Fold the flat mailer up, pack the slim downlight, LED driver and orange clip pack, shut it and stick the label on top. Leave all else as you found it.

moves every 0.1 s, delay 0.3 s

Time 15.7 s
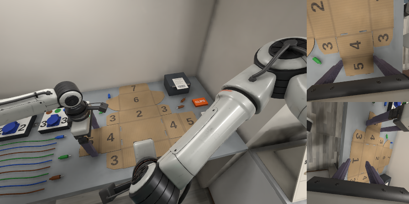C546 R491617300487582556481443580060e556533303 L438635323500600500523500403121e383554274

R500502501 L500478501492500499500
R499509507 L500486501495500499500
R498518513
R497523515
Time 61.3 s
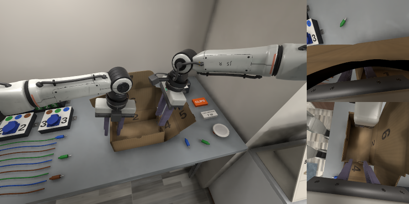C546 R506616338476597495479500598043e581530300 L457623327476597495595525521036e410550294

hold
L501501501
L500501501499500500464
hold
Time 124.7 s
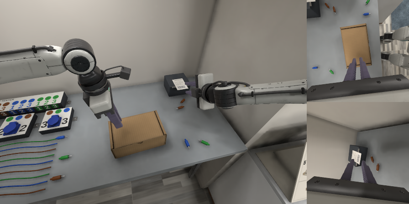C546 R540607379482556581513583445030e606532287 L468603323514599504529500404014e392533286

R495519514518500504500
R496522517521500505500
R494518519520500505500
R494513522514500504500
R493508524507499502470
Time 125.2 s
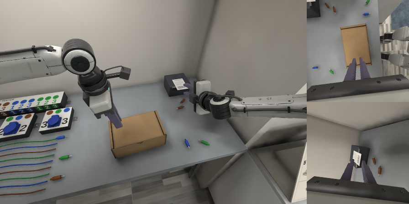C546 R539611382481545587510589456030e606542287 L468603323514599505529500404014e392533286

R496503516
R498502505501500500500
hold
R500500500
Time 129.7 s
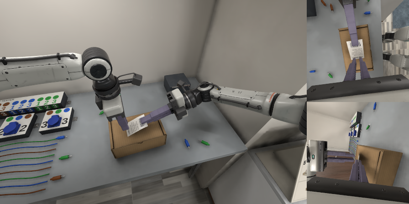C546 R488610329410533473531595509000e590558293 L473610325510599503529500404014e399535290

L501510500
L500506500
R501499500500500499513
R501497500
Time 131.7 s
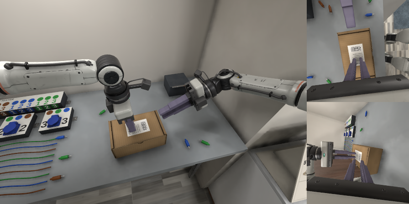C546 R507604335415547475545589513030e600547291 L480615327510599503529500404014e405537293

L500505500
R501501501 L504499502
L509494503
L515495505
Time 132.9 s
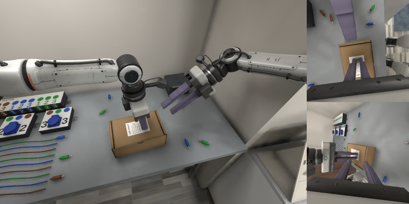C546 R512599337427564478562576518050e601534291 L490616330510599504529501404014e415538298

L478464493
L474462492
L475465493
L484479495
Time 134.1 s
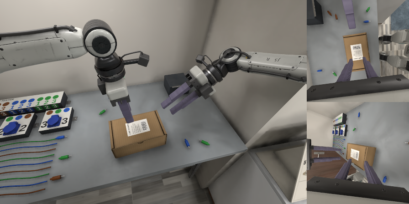C546 R512599337427564478562577518050e601534291 L478595326510599503529500404039e403529292

hold
hold
hold
hold
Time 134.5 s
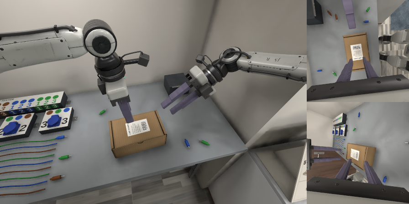C546 R512599337427564478562577518050e601534291 L478595326510599503529500404039e403529292

hold
hold
hold
hold
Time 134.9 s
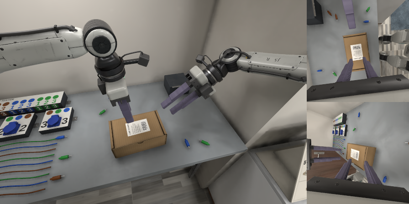C546 R512599337427564478562577518050e601534291 L478595326510599503529500404039e403529292

done
